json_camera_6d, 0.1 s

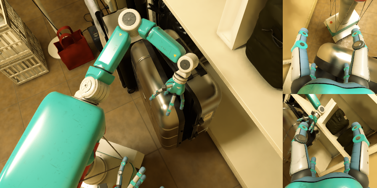R 5 255 739, 62 -70 34, 78 54 -31, 126, tips 0 -73 123, 72 0 123, 0 72 123, -72 0 123. L 113 40 1042, -34 77 54, -94 -29 -18, 126, tips 0 72 124, 73 0 123, 0 -73 123, -73 0 123. Camera 1724, -11 -44 -89
{"right": {"position": [0.005, 0.255, 0.739], "rotation": [-0.028, -0.461, -0.887, 0.780, 0.544, -0.308], "gripper": 0.126, "thumb": [0.000, -0.073, 0.123], "index": [0.072, 0.000, 0.123], "middle": [0.000, 0.072, 0.123], "ring": [-0.072, 0.000, 0.123]}, "left": {"position": [0.113, 0.040, 1.042], "rotation": [-0.018, 0.569, -0.822, -0.941, -0.288, -0.179], "gripper": 0.126, "thumb": [0.000, 0.072, 0.124], "index": [0.073, 0.000, 0.123], "middle": [0.000, -0.073, 0.123], "ring": [-0.073, 0.000, 0.123]}}

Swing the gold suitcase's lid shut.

{"right": {"position": [0.005, 0.254, 0.739], "rotation": [-0.029, -0.462, -0.886, 0.781, 0.543, -0.309], "gripper": 0.126, "thumb": [0.000, -0.073, 0.123], "index": [0.072, 0.000, 0.123], "middle": [0.000, 0.072, 0.123], "ring": [-0.072, 0.000, 0.123]}, "left": {"position": [0.138, 0.036, 1.050], "rotation": [-0.028, 0.575, -0.818, -0.948, -0.276, -0.161], "gripper": 0.126, "thumb": [0.000, 0.072, 0.124], "index": [0.072, 0.000, 0.123], "middle": [0.000, -0.073, 0.123], "ring": [-0.089, 0.000, 0.115]}}
